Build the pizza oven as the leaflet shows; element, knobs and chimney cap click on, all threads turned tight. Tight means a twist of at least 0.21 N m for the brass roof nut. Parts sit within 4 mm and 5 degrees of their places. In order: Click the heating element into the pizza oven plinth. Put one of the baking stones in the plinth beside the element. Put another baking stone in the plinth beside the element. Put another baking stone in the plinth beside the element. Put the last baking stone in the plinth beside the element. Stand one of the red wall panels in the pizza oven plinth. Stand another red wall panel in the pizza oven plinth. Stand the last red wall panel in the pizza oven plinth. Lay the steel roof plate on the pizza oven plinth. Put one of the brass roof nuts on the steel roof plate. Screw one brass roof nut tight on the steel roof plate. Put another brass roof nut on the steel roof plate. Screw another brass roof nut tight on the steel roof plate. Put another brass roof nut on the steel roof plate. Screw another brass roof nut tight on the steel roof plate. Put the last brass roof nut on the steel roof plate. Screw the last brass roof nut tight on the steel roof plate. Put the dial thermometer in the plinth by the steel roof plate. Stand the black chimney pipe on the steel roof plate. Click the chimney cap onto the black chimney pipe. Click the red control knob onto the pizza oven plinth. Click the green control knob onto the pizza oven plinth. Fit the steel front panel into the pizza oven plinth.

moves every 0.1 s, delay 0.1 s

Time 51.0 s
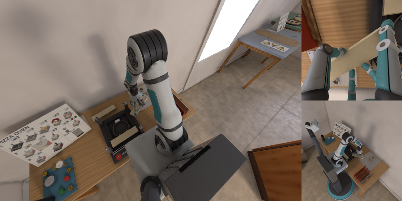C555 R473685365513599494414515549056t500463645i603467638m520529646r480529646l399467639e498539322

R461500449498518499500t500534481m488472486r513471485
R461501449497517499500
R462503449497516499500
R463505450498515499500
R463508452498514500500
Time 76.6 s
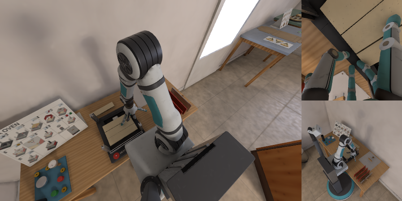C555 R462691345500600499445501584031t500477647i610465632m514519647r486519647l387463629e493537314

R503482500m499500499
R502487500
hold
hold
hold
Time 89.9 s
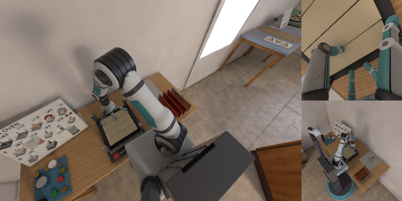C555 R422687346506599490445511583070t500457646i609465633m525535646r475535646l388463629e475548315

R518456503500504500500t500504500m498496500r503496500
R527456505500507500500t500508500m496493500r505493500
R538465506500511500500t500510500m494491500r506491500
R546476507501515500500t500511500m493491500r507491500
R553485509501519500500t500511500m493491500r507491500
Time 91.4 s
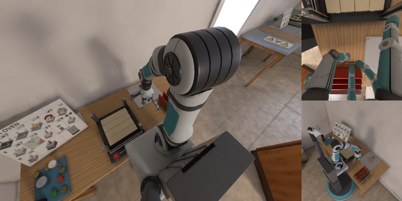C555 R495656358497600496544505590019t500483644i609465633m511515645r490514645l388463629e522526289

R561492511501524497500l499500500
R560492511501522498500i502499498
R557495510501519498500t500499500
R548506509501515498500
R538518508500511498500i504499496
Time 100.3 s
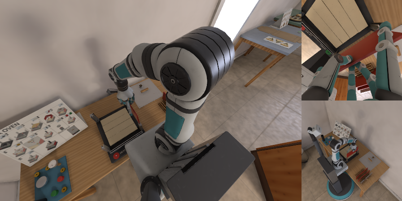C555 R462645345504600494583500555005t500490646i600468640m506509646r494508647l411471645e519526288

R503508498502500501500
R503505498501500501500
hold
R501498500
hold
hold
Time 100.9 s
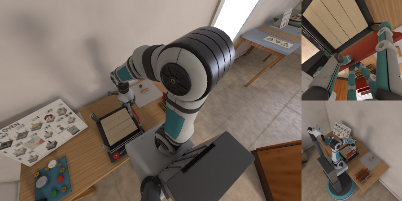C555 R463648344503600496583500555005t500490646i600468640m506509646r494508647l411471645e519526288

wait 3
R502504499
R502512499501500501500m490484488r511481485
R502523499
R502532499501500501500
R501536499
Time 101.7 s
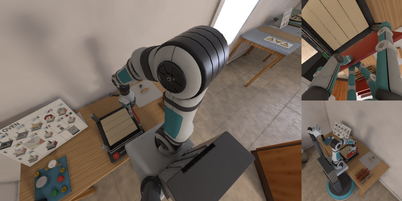C555 R463654344502600497583500555004t500490646i600468640m506508646r494508647l411471645e516526290

R502535499
R501528500
R501519500
R501509500
R502502500
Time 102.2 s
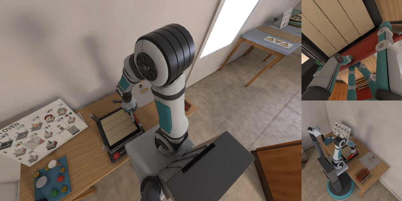C555 R463671344502600497583500555004t500490646i600468640m506508646r494508647l411471645e507529300

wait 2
Rt500516490m492488492r509486490
Rt500506497m497496497r503495497
Rt500499500m500501500r499500500
hold
Rm501500500r500500499
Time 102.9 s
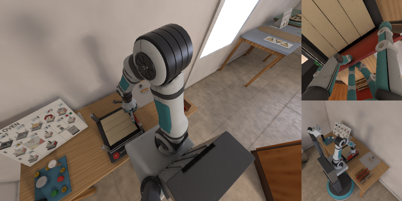C555 R463671344501600497583500555007t500488647i600468640m507510647r493509647l411471645e507529300

Rt500500499m501500499r500501499
Rt500497499i501500499m502502499r498503499l498500499
Rt500493500i505498496m504506500r495506500l491497496
Rt500490500i509497493m506508500r495507500l487496493
Rt500494500i508497493m504505500r496505500l484495490
Ri506498495m502503500l487496491
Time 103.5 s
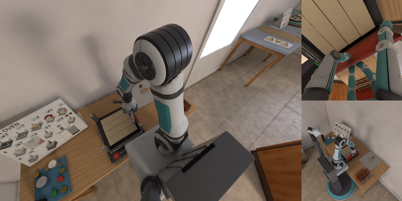C555 R463671344502600497583500555023t500480646i603467638m511515646r489515646l402468640e507529300

R501498500i505498495l489496492
R501493500i507498494m500500501l493498494
R501486500
R501474500l497499497
R503464500t500501500m499499500r501499500l497499497
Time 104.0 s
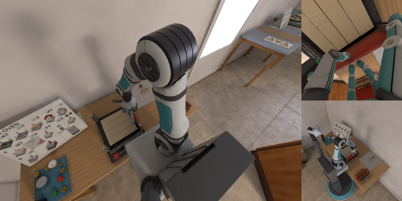C555 R463667344502600497583500555026t500479646i612464630m513517647r488517646l391465632e508528299

R513461503t500503499i499500500m498497498r502498499l497499497
R524465507t500500501i500500499m499499500r500500501
R536477512t500503499i499500500m497497499r502498499
R546491516501500500500t500499501i502499499m500501501r500500501l496499496
R553499518i500500501l496499496
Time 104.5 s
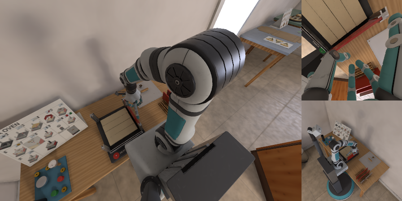C555 R474651348501600498583501555022t500481646i612464630m511515646r489516646l390465632e521526286

R557500519i501500500
R558501520501501500500m501501500
R558501520
R558501519
R558501520
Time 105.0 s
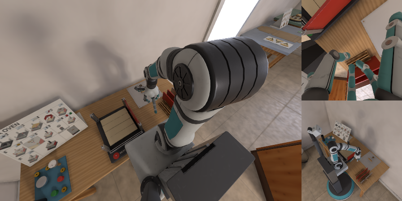C555 R504651358500600499584501555024t500480647i613464629m511516646r489516647l390465632e524525281

R558502520501500499500
R558502520
R557501519
R555503518
R546512516
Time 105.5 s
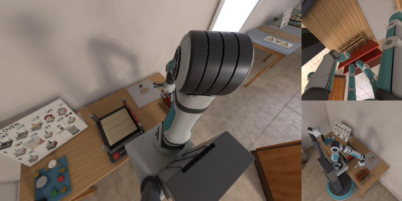C555 R535652368499600499584501555024t500480647i613464629m512516646r489516647l390465632e524526288

R535521512501500500500
R521524508
R510521503
R503513501
R500505500
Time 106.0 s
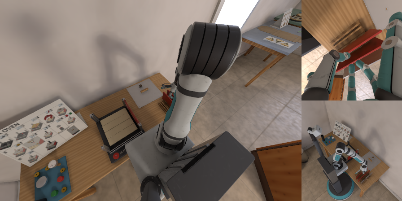C555 R548662372499600500584501555024t500480647i613464629m512516646r489516647l390465632e529528302

hold
hold
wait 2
R500500499
R499500499
hold
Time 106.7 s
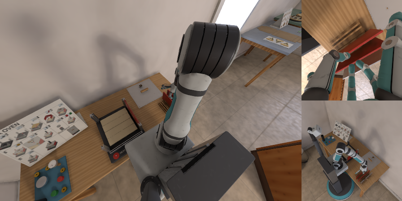C555 R548663372499600500584500555024t500480647i613464629m512516646r489516647l390465632e529528303

hold
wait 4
R500505499
R501511499
R501521499500501499500
R501528499
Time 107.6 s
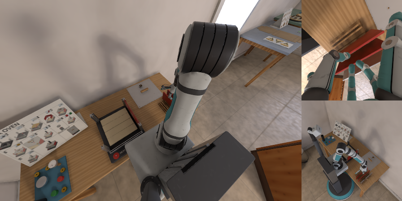C555 R548665372499600500584500555024t500480647i613464629m512516646r489516647l390465632e530528305

R500529499
R500525500500500500500t500502500m499499500r501498500l497499497
R500518500t500506500m497496500r503495500
R501511500
R501505499t500506500m497496500r504495500
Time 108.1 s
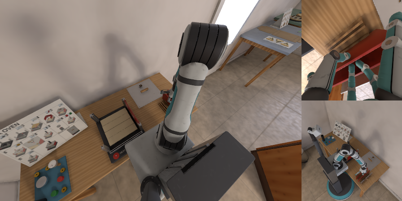C555 R548679372500600500584500554021t500482647i613464629m511515647r489514647l390465632e532533316

Rt500506500m497496500r504495500
R500499499t500506500m497496500r504495500
Rm497496500r504495499
Rt500500499m497495500r501499499
Rt500507496m497496497r504494496l498499498
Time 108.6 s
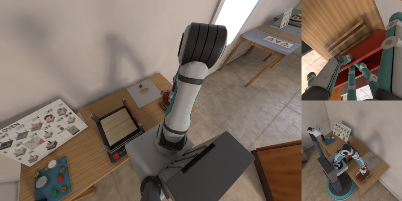C555 R548680372500600500584500554008t500489648i613464629m508510647r493510649l390465632e533533317

Rt500516491i497501502m493491493r509488492l500499500
Rt500523485i494502505m489486488r513483487l503501503
R500498500t500524483i494502505m488484486r514481484l506502505
R500493500t500523484i494502505r513480484l507502506
R500485500i494502505l507502505
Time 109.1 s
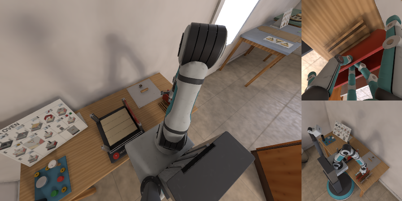C555 R548680372500600500584500554005t500491647i608465633m506509647r494509648l392465634e533533317

R499472499i494502505l506502504
R497462499500499500500i494502504
R486459502500496500500i493502504l506502504
R472464504500494500500i494502504l506502504
R457470506499490500500i493502504
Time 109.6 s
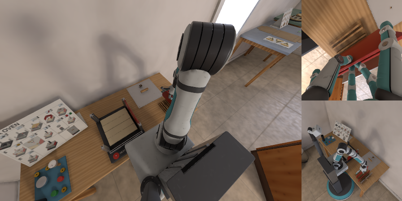C555 R545666372500600500583500556004t500491647i599468640m506509646r494509647l401468640e529528305

R448475506499486500500
R444477505499484500500
R443477504500482500500i497501501m489484488
R443476502500480501500
R443476500499479501500i497501501
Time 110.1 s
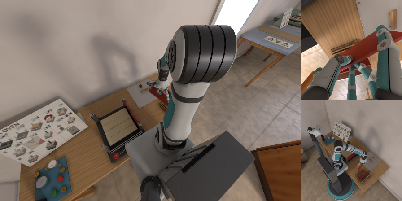C555 R518652375502600500566499575004t500491647i592470644m506509646r494509647l406469643e523526296

R443476499499479500500
R443477497499478500500
R444477495499477501500
R445477493500477501500
R444481492500477500500
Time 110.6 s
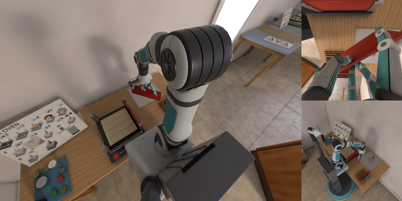C555 R488640374503600499531500595005t500491647i589471645m506509647r494509647l406469643e519526293

R444485490499476500500
R443487488499476500500
R443488486500477501500r512479484
R443488483500478501500
R444487482500478500500
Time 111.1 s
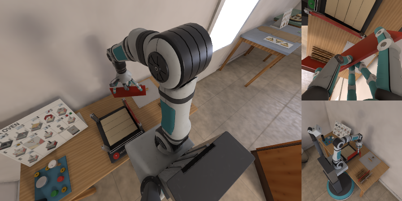C555 R457632369504600501488500599005t500491647i589471645m506509647r494509647l406469643e513527296

R444487480500479500500
R445489479499481501500
R450494478499484501500
R456501480500487500500
R468516484500492500500
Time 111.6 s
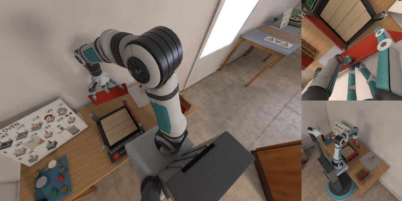C555 R426627358504600502453501588004t500491647i589471645m506509646r494508647l406469643e501530300

R480529489500495501500
R492530494
R499522498
R502511500
hold
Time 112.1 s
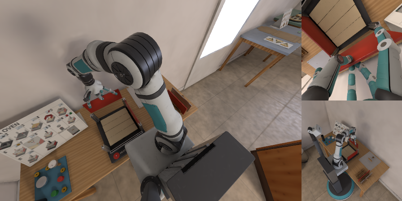C555 R416639353504600502445500584004t500491647i589471645m506509647r494508647l406469643e492534303

R502499500
hold
hold
hold
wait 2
R503497499t500522485r512478483
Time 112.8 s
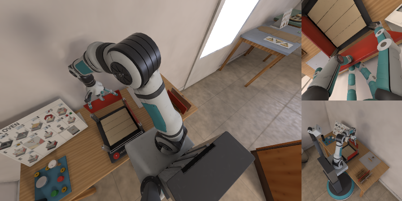C555 R416641353504600502445500584004t500491647i589471645m506509646r494508647l406469643e492534303

hold
R502497500
hold
hold
hold
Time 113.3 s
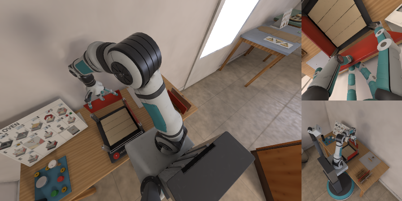C555 R416640353504600502445500584004t500491647i589471645m506509646r494508647l406469643e492534303

hold
hold
R501501498501498499500
R501504496502497498500
R501506497
R501505499501499500500
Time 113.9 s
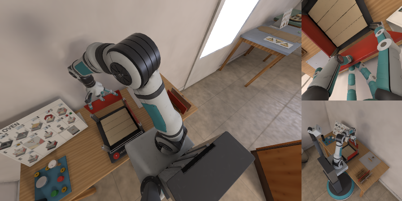C555 R416642353506600504444500583004t500491647i589471645m506509646r494508647l406469643e491534303

R501503499
R500501498
R499500498
R499500498m490485489r512478483
R501502499
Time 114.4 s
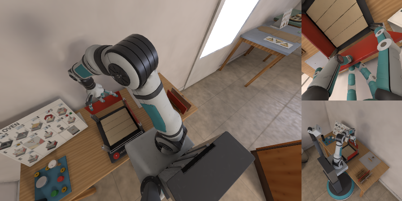C555 R415644352506600505443500582004t500491647i589471645m506509646r494508647l406469643e490535303

R502504500499500501500
R503507501499500502500
R504507501499500502500
R503504500
hold
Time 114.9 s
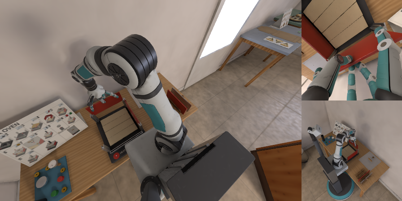C555 R416648352504600503443500582004t500491647i589471645m506509647r494508647l406469643e490535304

hold
hold
hold
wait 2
R502504500
R503512501499501501500
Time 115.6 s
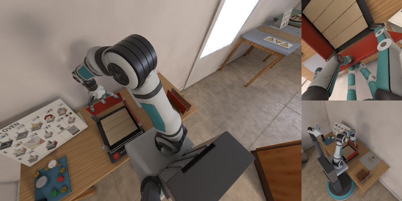C555 R416648352504600503443499582004t500491647i589471645m506509647r494508647l406469643e490535304

R503523501
R503531501499500502500
R502536500
R501535500
R501528499m491485489r512477482
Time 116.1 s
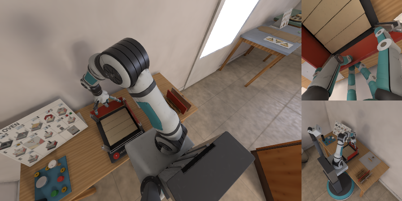C555 R416664353502600502443500582004t500490647i589471645m506509647r494508647l406469643e485539308

R502519499
R502509499
R501502500
hold
hold
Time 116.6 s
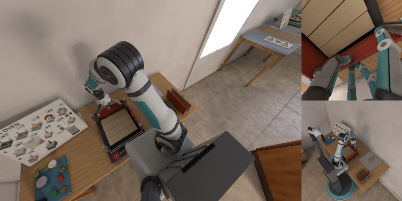C555 R416671353502600502443500582004t500490647i589471645m506509646r494508647l406469643e480542310

Rt500517489m493489492r509482487
Rt500506497m498496498r503494497
Rt500499500m500501500r500501500
hold
Rm501501500r500501500
R502500499t500500499r500500499
Rt500498499m502502499r498502499
Rt500493499i508497496m504505499r496505499l494498496
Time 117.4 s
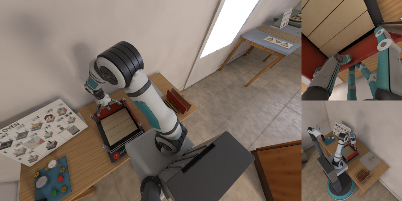C555 R416672353502600502443500582009t500488647i589471645m507510647r493510648l406469643e481542310

Rt500489499i513496492m505507500r494509499l490497493
Rt500493500i513496492m504505501r496506500l489496492
Rt500497500i513496491l489496492
R501498500l490497492
R501493500i507497494l493498494
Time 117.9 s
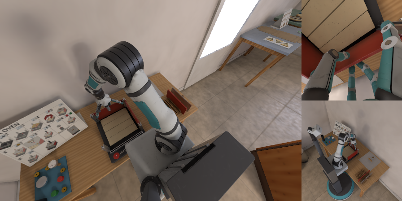C555 R416672353502600502443500582026t500479646i603467637m512516647r488517647l395466636e481542310

R501485500i506498495l496499496
R502473499
R504462500500501500500t500501500i504499497m499500500r501499500
R514460502500503500500
R526465504500505500500
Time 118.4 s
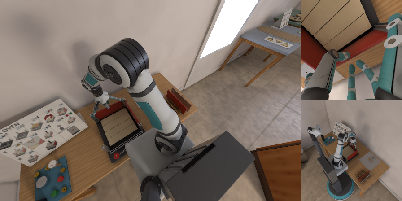C555 R417661353502600502444499583026t500479646i612464630m512516647r488517647l388464630e486538307

R540478507500509500500
R550490509500513500500l499500500
R557498510499515500500
R560499511499517500500
R561500511500519499500
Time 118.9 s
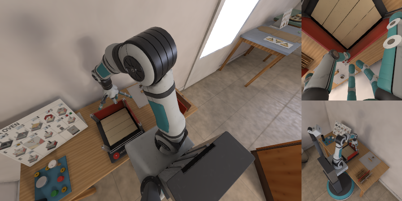C555 R438651357501600501460499592024t500480646i613463629m511516647r489516647l387463629e501531302

R561500511500520499500
R561500511500521500500
R561500511500522500500
R561500511500523499500
R561500511500523499500
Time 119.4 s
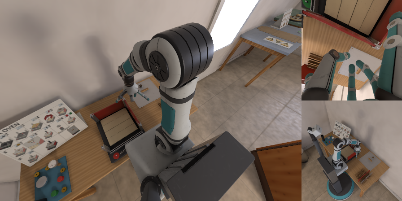C555 R470652363501600500497500600024t500480646i613463629m511516647r489516647l387464629e515527296

R561500511500523499500
R561500511500523500500
R561500512500523500500
R562500512500523499500
R561500512501522499500
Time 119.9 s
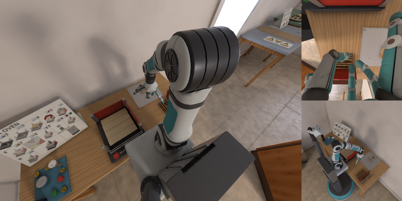C555 R503652368499600499539501592024t500480646i613463629m511516647r489516647l387464629e522526292

R561500512501521499500
R561500512500520499500
R561500512500519499500
R560501511500517499500
R558502511500515499500
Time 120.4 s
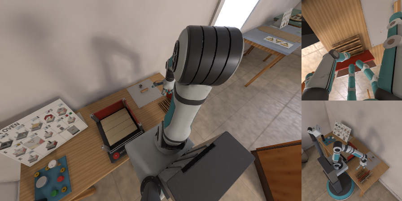C555 R535652374499600499571501570024t500480646i613463629m511516647r489516647l387464629e525526295

R549511510500512499500
R538520508500509499500
R522523505500505499500
R510520503
R502513500
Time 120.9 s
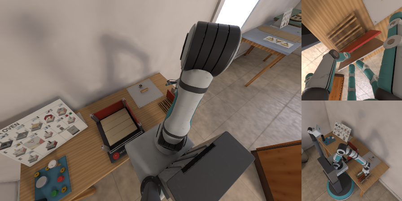C555 R558659378499600499584502554024t500480646i613463629m511516647r489516647l387464629e532529307

R500505499
hold
hold
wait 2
R499500500
R498500500
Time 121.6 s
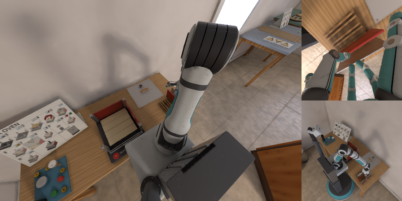C555 R558663378500600499584501554024t500480646i613463629m511516647r489516647l387464629e533530309

hold
hold
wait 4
R501505499
R501511499
R501520500501500499500
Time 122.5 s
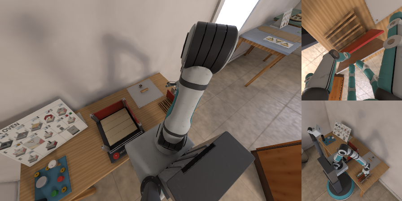C555 R558664378500600499584501554024t500480646i613463629m511516647r489516647l387464629e533530310

R501528501
R500529500
R500524500t500501500m499498500r501498500
R500517499t500505500m497495500r503496500
R500511499r503496500
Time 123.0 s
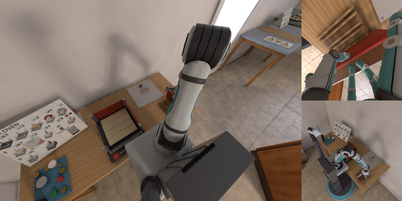C555 R558677378500600500584500554024t500480646i613463629m511516647r489516647l387464629e537535319

R500505499t500505500m497495500r503495500
Rt500505500m497495499r503495499
Rt500505500m496495499r503495499
Rt500505500m496495500r503495500
Rt500500499m498497500r502498500
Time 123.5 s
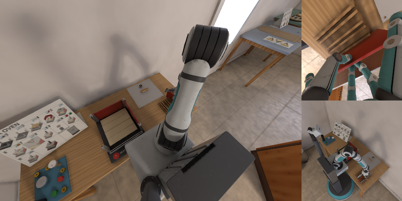C555 R558680378500600500584499554009t500487647i613463629m507510647r492510647l387464629e537536321

Rt500508495i498501502m495494495r505494495l502500502
Rt500517489i494502505m491488489r509489490l505501504
Rt500523485m488484486r512485486l506502505
R500498499i494502505m489485487l506502505
R500492499i494502505l506502505
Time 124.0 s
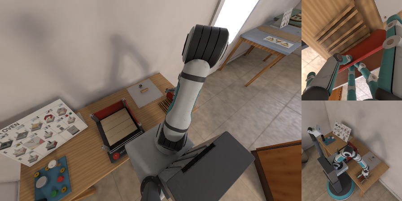C555 R558680378500600500584500554005t500489646i609465633m506508646r494508646l391465633e537536321

R500484499t500520486i494502505r511485488l506502505
R499471499i494502504l506502505
R496460498500499500500i494502504l506502504
R483458496500494500500i493502504
R468464492500489500500i493502504m489485488
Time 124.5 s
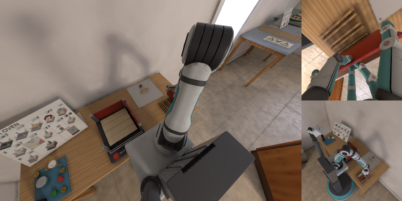C555 R557669378501600501584499555004t500490646i600468639m506508646r494508646l399467639e534532313

R454472489499482500500i493502504l504501502
R446476487499477500500i493502504l505502503
R443478485499474500500
R443477484500471500500l504501502
R443477482500469501500
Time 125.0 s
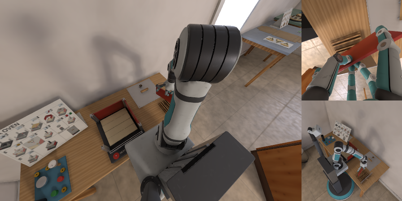C555 R534654373502600500560499580004t500490646i591471644m506508646r494508646l406469643e525526295

R443477481499468501500
R443478480499466500500i499500500l502501501
R444478480499464500500
R446480479499464500500
R447483479499464501500
